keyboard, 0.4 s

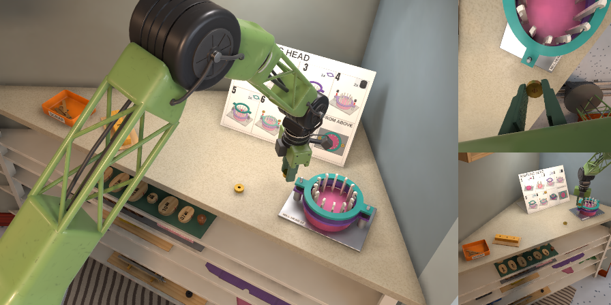R 202 893 834, -1 100 -1, 23 0 -97, 26. Camera 1004, 4 70 72, 100 -5 0

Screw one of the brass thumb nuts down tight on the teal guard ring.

> d36 w7 q14 x11
